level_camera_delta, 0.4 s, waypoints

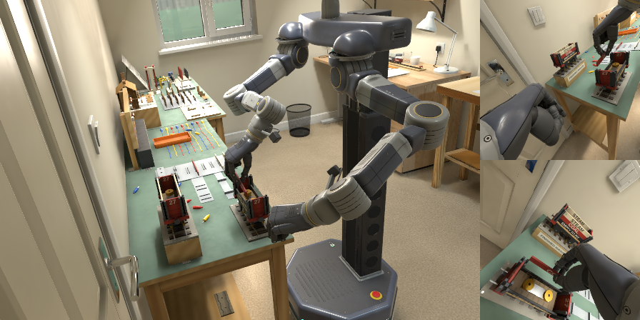R -63 559 1021, -6 100 5, -96 -4 -29, 0, tips 15 40 124, 23 55 126, 6 55 125, -10 42 56, -22 42 51. L 41 574 751, -13 92 37, 95 23 -23, 0, tips 21 -44 81, 17 -48 125, 6 -44 74, -10 -40 66, -22 -39 60. Base. Camera 719, -5 43 90, 99 11 0

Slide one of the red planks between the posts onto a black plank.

R501514501500497500500t501512496i499494498m500494497r500500500l500500500 L500500500t500500500i500500500m500500500r501500500l500500500 B500500500
